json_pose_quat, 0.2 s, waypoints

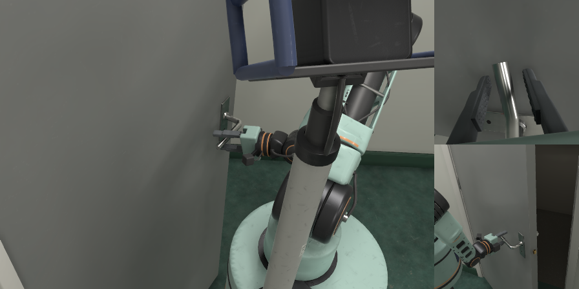R 422 -125 1014, 85 47 -23, 18 14 97, 40. Camera -241 561 1998, 48 -50 -72, -69 -72 5
{"arm": {"position": [0.422, -0.125, 1.014], "rotation": [0.328, 0.386, 0.681, 0.528], "gripper": 0.040}}

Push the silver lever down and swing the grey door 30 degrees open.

{"arm": {"position": [0.413, -0.130, 1.016], "rotation": [0.328, 0.386, 0.679, 0.531], "gripper": 0.080}}
